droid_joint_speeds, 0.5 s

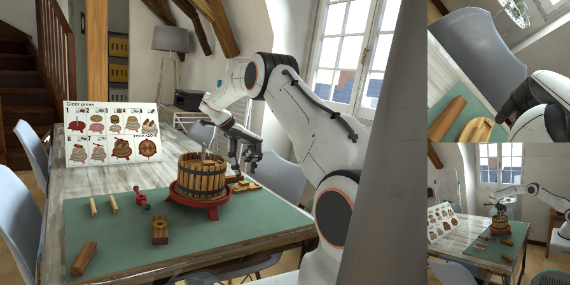R joints 6 57 55 -71 92 56, 741 -222 89, -28 -8 -96, 15 -99 4, 28, tips 22 32 177, 22 101 178, 9 61 105, -14 57 93, -30 55 85. Torso joints 461. Base. Camera -160 338 463, 88 -40 -25, -39 -92 9

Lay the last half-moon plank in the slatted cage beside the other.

[0.00, 0.12, -0.03, 0.01, -0.06, 0.08, 0.79, 0.000, 0.000, 0.000, 0.000, 0.000, 0.000, 0.000, 0.000, 0.000, 0.000, 0.000, 0.000, 0.000, 0.000, 0.000, 0.000, 0.000, 0.000, 0.000]
